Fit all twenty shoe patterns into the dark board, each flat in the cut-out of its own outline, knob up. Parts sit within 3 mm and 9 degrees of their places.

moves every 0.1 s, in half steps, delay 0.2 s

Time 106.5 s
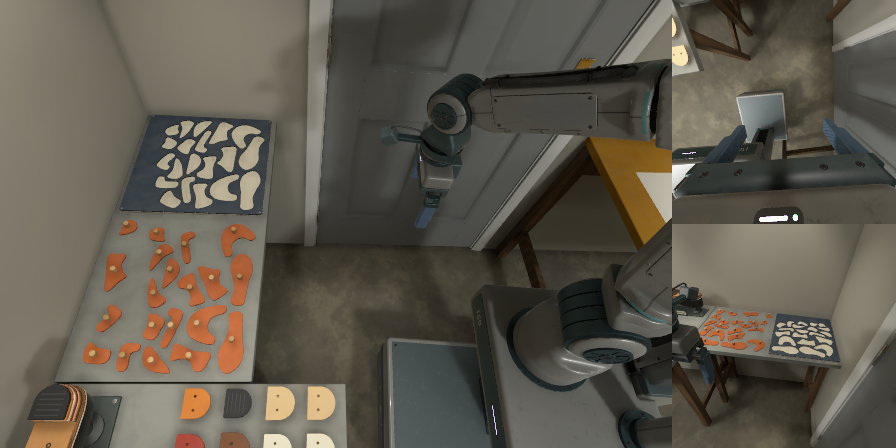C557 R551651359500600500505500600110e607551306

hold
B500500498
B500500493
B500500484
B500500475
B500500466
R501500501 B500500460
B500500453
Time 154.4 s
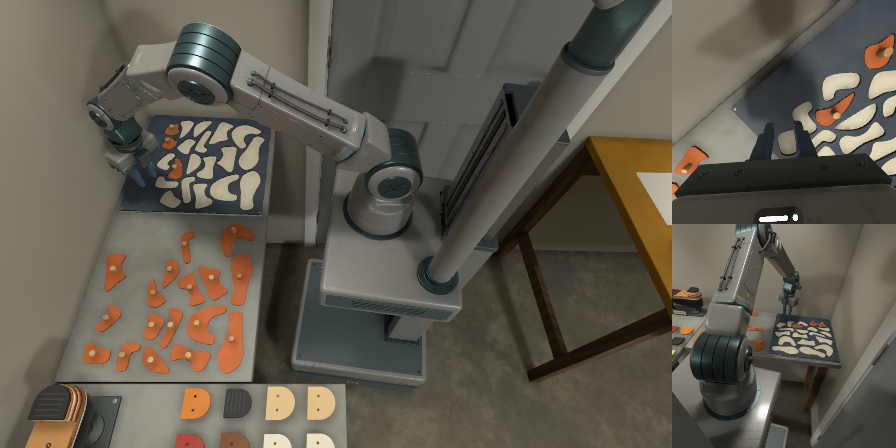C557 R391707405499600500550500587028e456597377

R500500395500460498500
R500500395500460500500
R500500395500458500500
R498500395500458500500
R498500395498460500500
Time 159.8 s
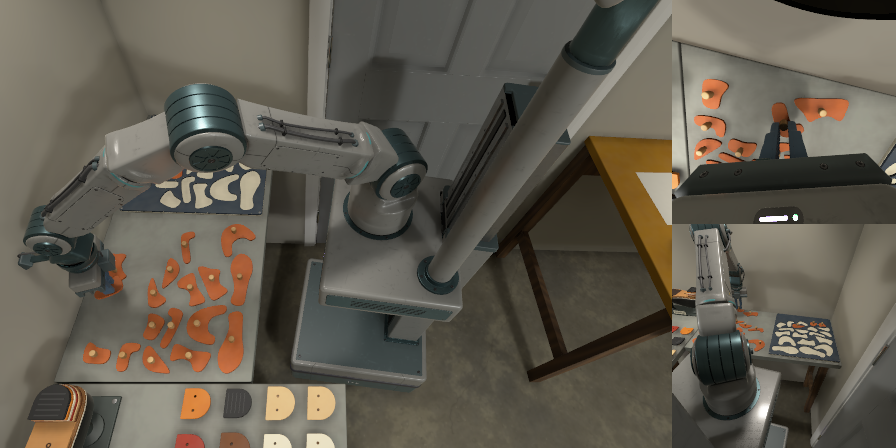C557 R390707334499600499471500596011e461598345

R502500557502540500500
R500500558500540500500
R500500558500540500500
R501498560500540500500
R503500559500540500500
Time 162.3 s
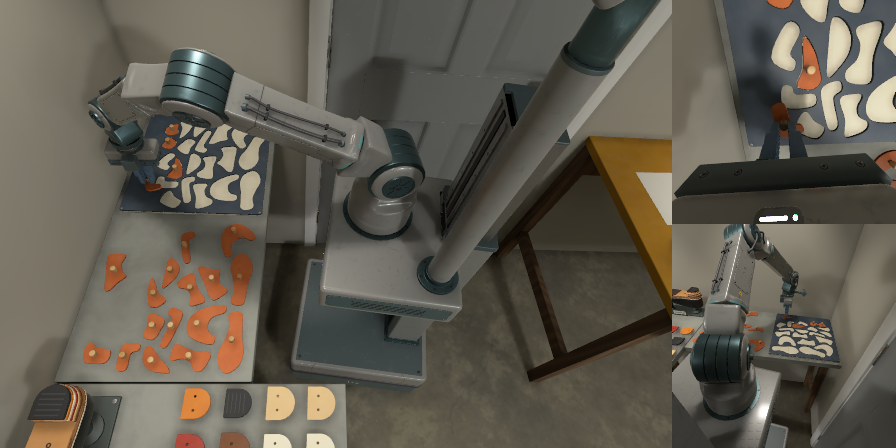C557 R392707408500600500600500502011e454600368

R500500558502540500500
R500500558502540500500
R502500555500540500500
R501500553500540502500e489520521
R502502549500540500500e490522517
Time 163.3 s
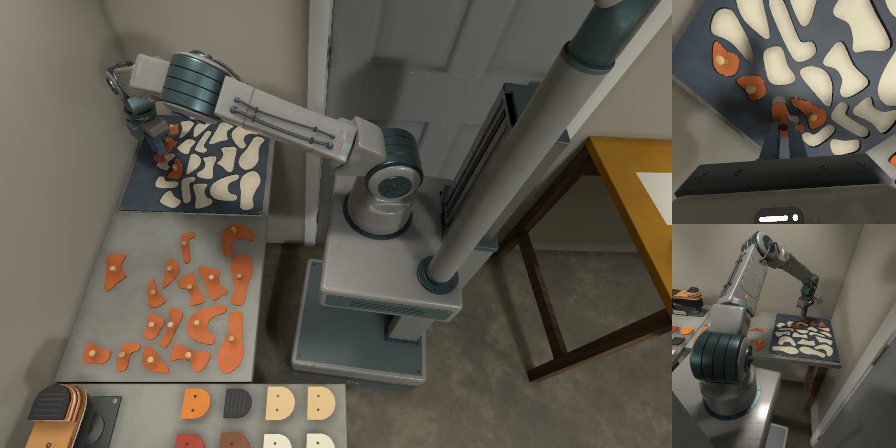C557 R393708433500600500578500437011e449609379

R500504500
hold
hold
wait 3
R500512502
R500522502500502500500
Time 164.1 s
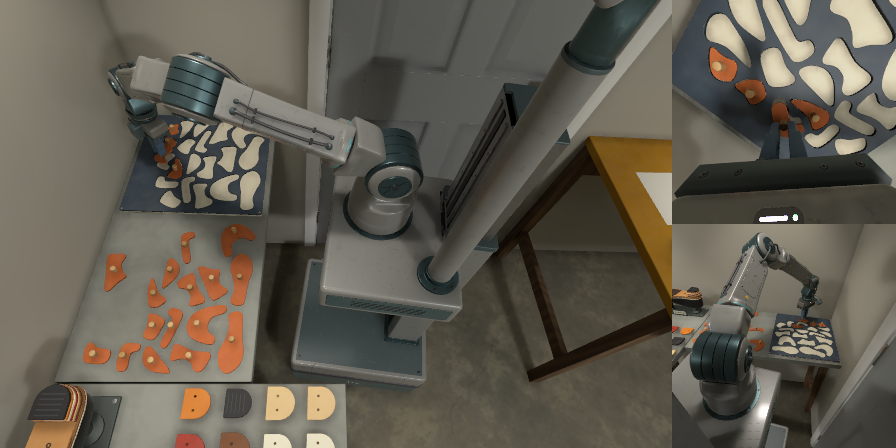C557 R392709434500600501575501434011e449611379

R500528500
R500524498
R500518500
R500514500500500500517
hold
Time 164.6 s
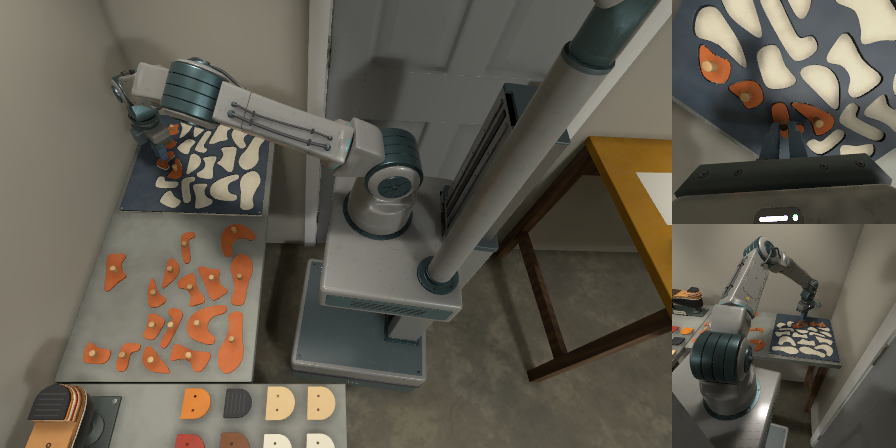C557 R393714434500600500575500433011e448613380

R500502500
hold
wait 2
R500484500
R501468498500498500500
R502458491500492500500
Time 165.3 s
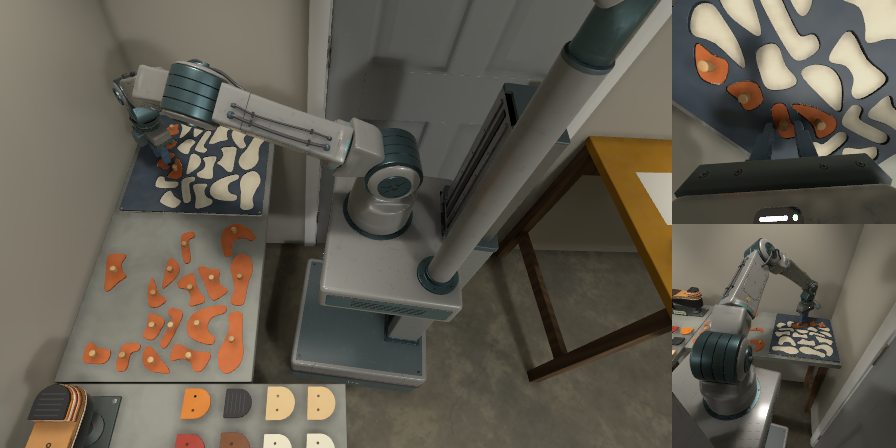C557 R392716434500600500575500433028e448614380

R503462479500486500500
R503474454500478500500
R506488426500472500500
R508496403500468500500
R509498390500468500500e519472429
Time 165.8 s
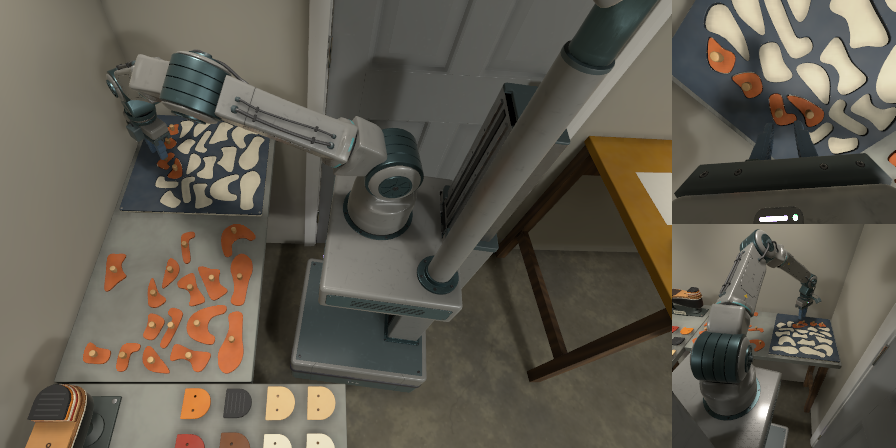C557 R393707427499600500582501443028e451606374

R510498384500468498500
R512500384500470498500
R512500384500470500500
R512500384500468500500
R509500382500468500500
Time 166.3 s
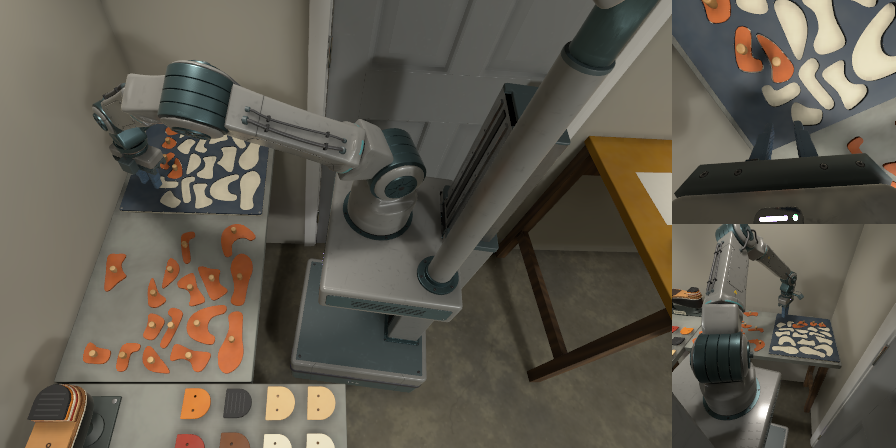C557 R395707402500600500594500466028e456600360

R510500384500468500500
R510498384500470500500
R510498384500470500500
R509500382500468498500
R511502382500468498500e525504446
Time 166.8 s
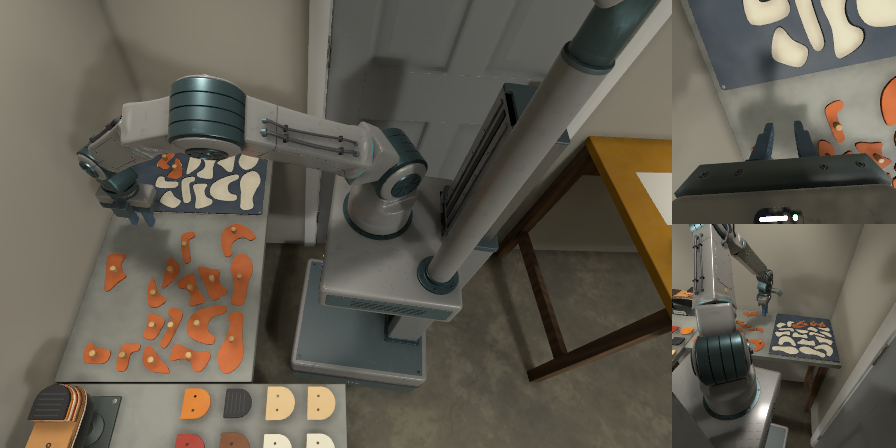C557 R398707368499600501600501496028e464595343

R512500384500470500500e528504447
R512500384500470500500e527506452
R510500384498468500500e524508455
R510500384498468500500
R510500384500468500500
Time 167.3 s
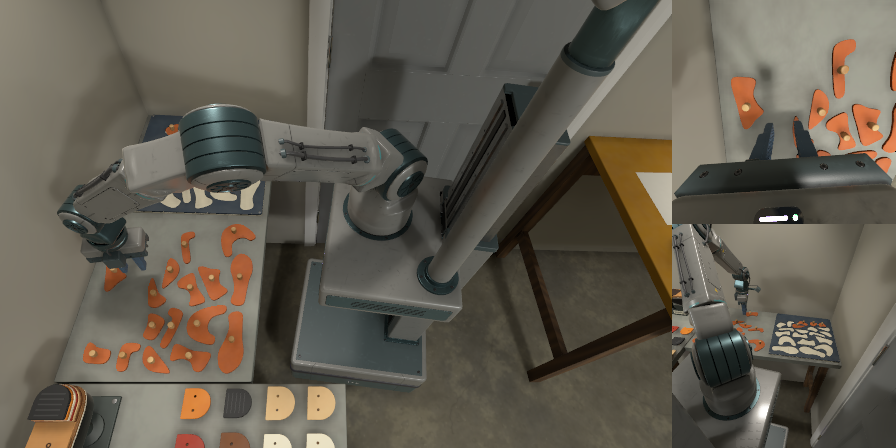C557 R400707341500600501598500521028e470595332

R510500384500468500500
R509504390500470500500
R508508401500470500500
R506510420498472499500
R506514441498474500500
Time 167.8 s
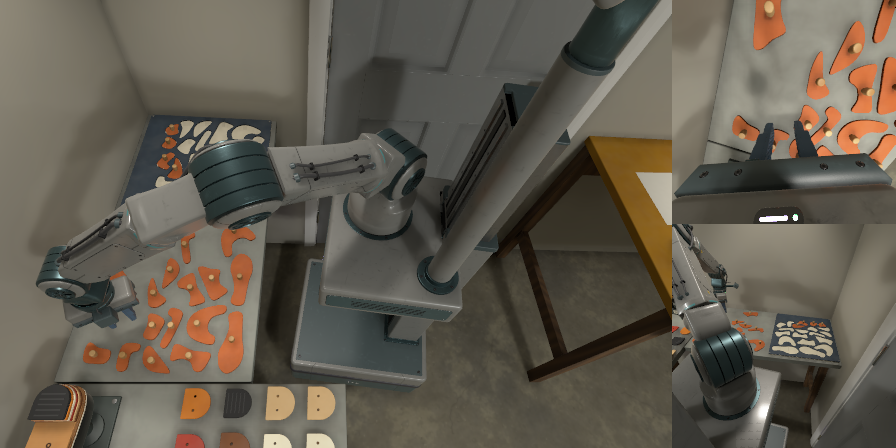C557 R403707311499600501588500548028e475600321

R502512467500482500500
R502512483500488500500
hold
R500502502
hold
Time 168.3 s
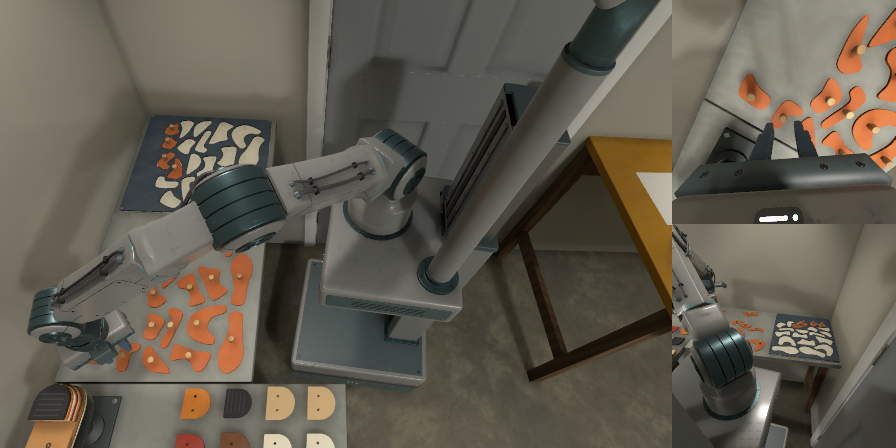C557 R404710297500600500577500564028e475605317

R502500500
hold
R500500500
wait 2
R498510500
R498520500
R498526500
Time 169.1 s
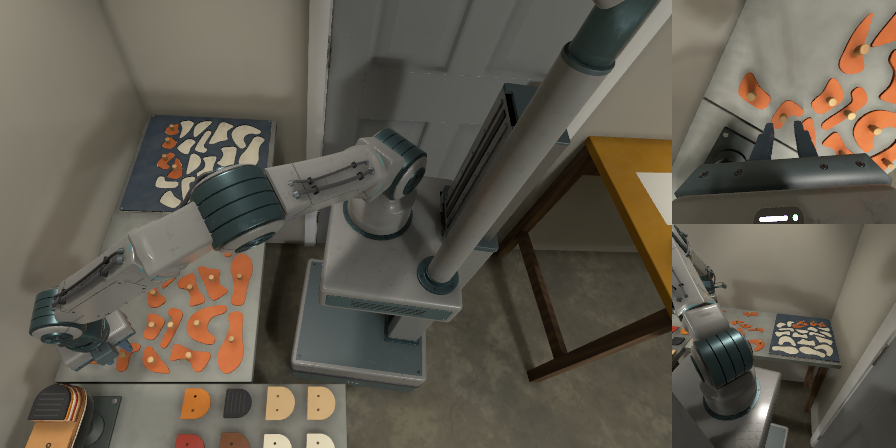C557 R404711297500600500576500565028e475605317

R500524500
R502518500
R502512500
R500506500
hold
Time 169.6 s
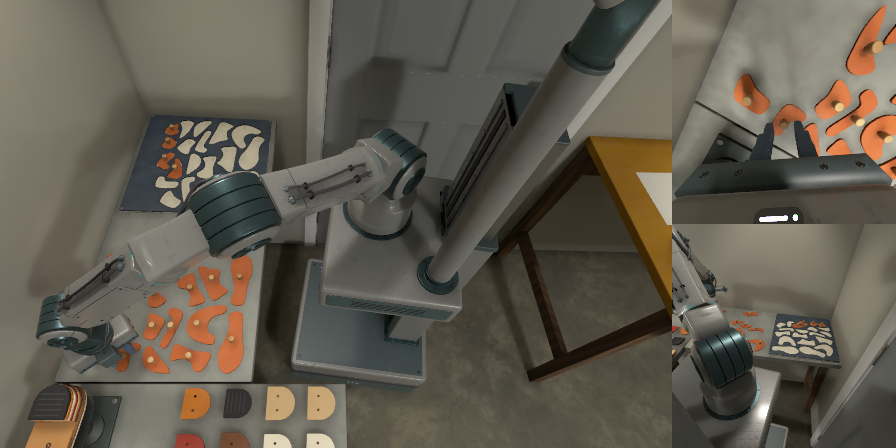C557 R403716297500600500576500565028e474608316

hold
R500500500500500500472
hold
hold
hold
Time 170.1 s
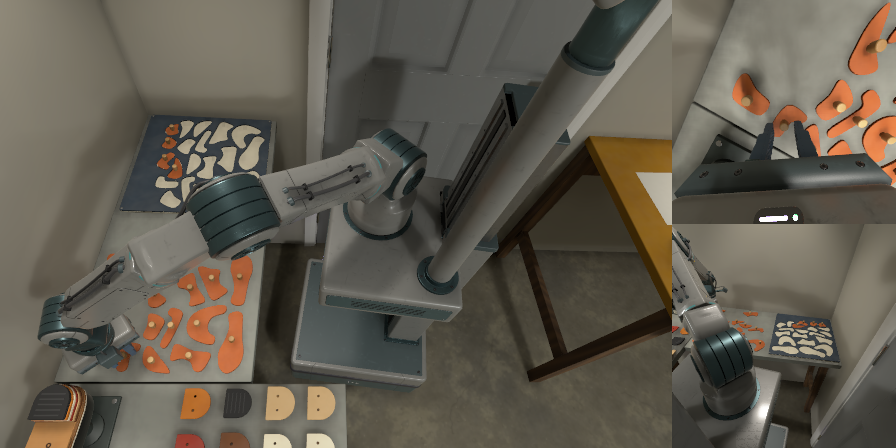C557 R403717297500600500576500565024e473609316

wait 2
R500482500
R500464502500498500500
R501454510500490500500
R500458523500482500500
R497472544500474500500
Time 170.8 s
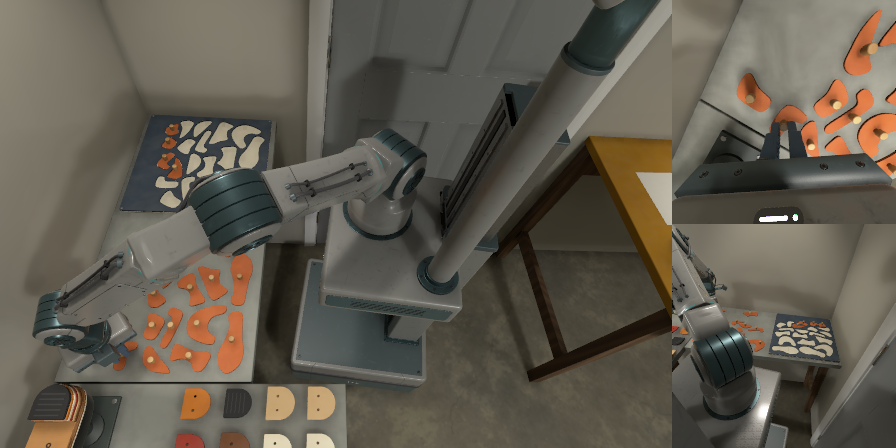C557 R403712297499600500576500565011e474606317

R496484567500468500500
R497494592500464498500e487468545
R498498604500462498500
R497500610500462500500
R495498611500462500500
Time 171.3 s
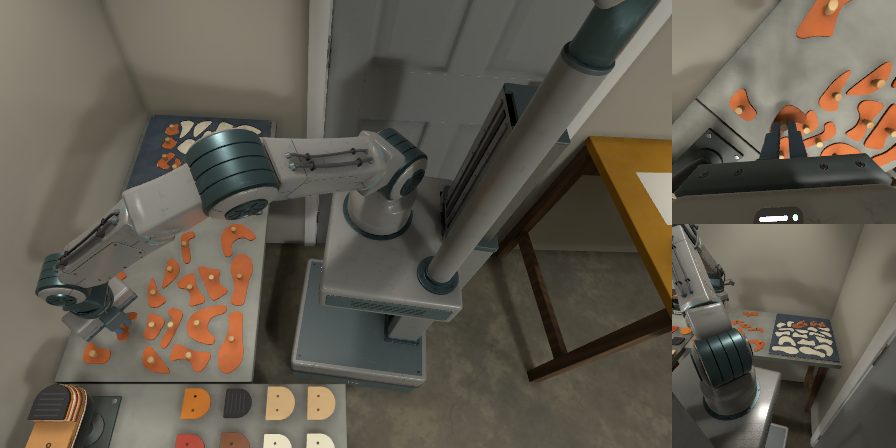C557 R403707313500600500555500583011e473598325

R495498611500462500500
R495500611502462500500
R495500611502464500500
R497500610500464500500
R495498611500462500500
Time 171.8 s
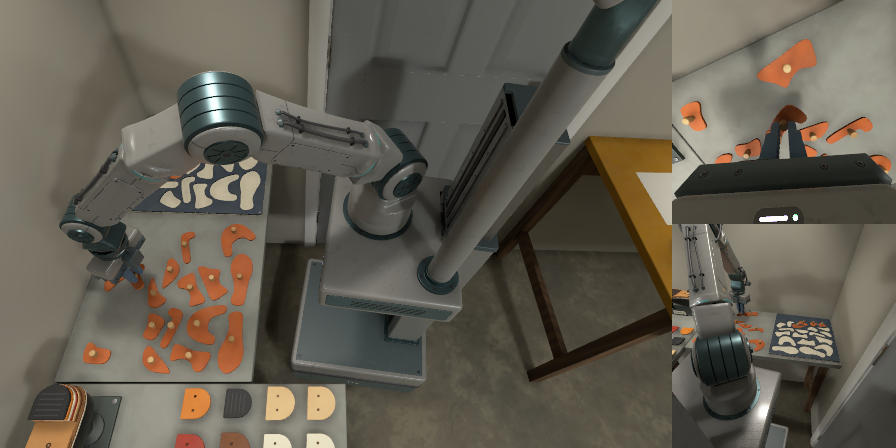C557 R402707342500600500524500597011e468591342

R497498610500462500500
R495500611500462500500
R495500611500462500500
R495500611500464500500
R495500611500464500500
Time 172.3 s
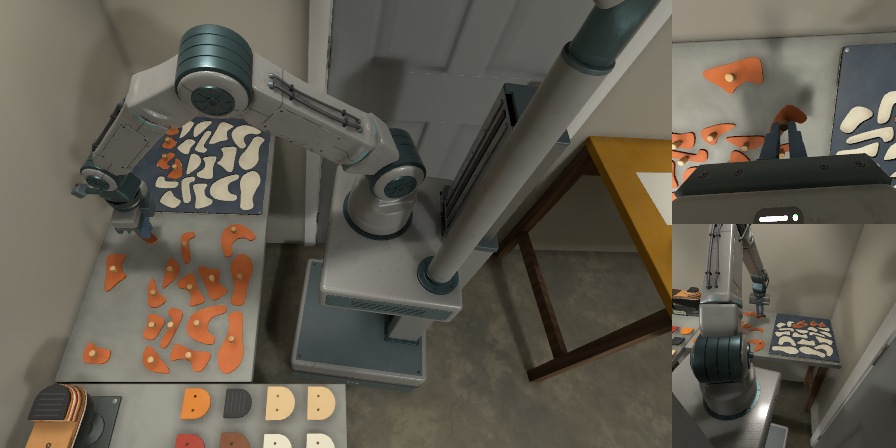C557 R401707371500600500491500600011e464588361

R497500610500462500500e493506570
R497500608500462502500
R495500602500462502500
R495502594500464500500
R497506577500466500500
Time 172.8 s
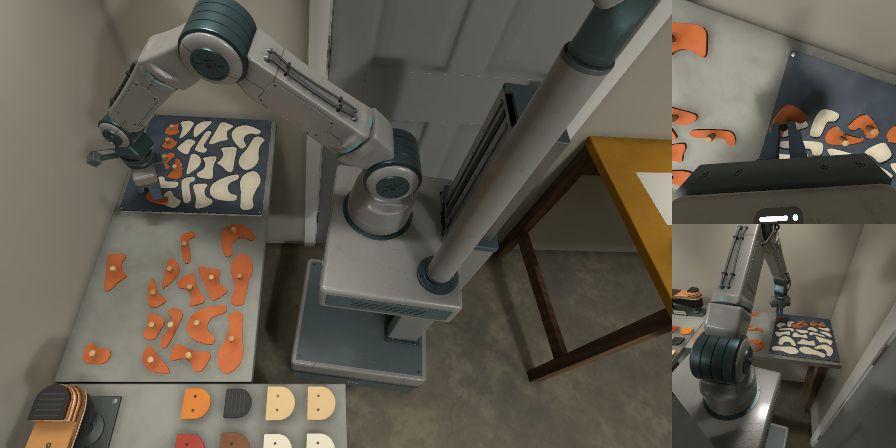C557 R400707402499600500455500589011e462589384

R500508556500470500500
R500506531500478502500
R500506515500486500500
R499506504
R499504502500498500500
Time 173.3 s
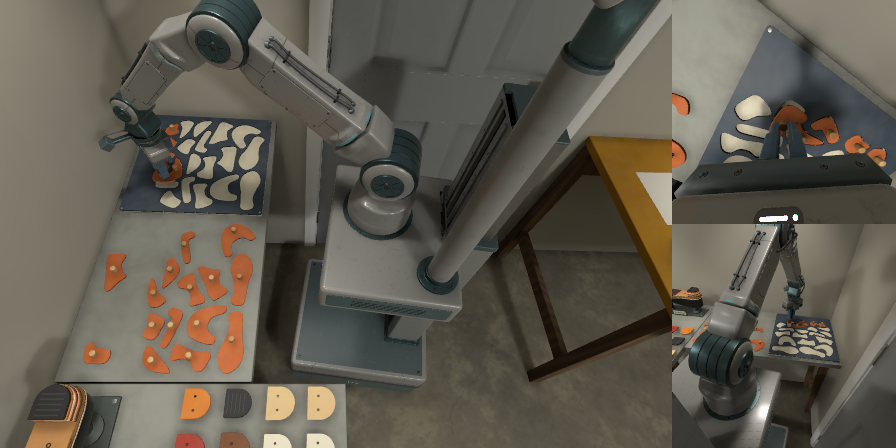C557 R400709414499600500437500577011e461591393

hold
hold
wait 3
R502510500
R502522500
R502528500
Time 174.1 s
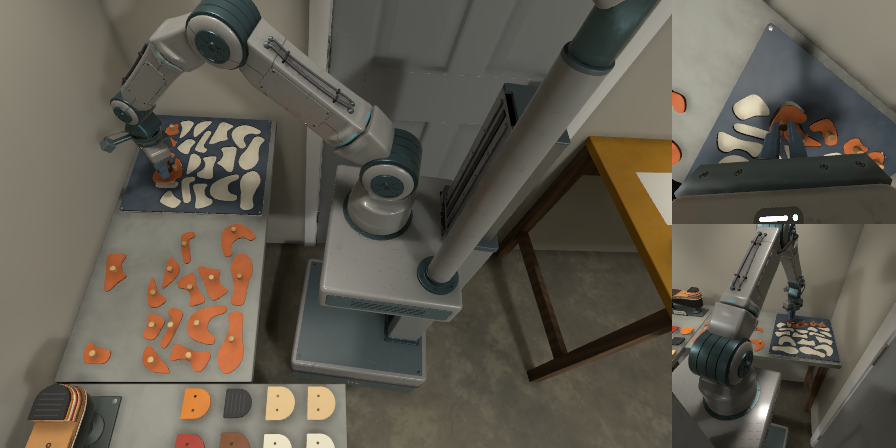C557 R399709415499600500435500576011e461592394

R500524500
R500518500
R500512500500500500517
R500506500
hold
